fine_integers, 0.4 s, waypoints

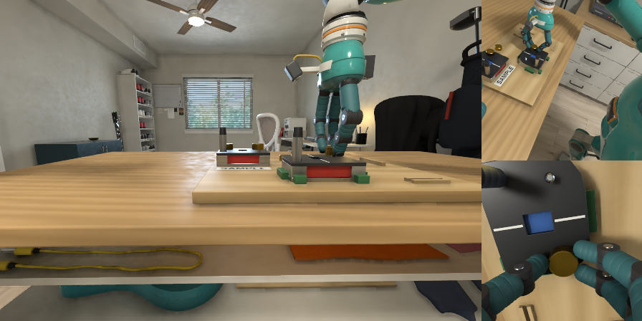R 514 -72 63, 1 0 -100, 99 12 1, 21, tips 0 -20 145, 12 18 147, -12 18 147. L 298 268 323, 29 -84 -46, -86 -44 27, 126, tips 0 75 145, 12 -74 147, -12 -74 147. Base. Camera 180 18 89, 97 19 -17, 19 -98 0
51392,-7234,6321,20851,23433,46,2120,0,-2021,14509,1151,1798,14654,-1151,1820,14683,29849,26799,32256,19693,-9906,9553,12610,0,7515,14544,1151,-7409,14653,-1151,-7409,14653,0,0,0

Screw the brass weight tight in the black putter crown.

51366,-7222,6269,22069,22319,56,114,0,-668,14018,1151,704,14311,-1152,665,14294,29852,26806,32263,19691,-9906,9555,12610,0,7515,14544,1152,-7410,14652,-1151,-7410,14652,0,0,0
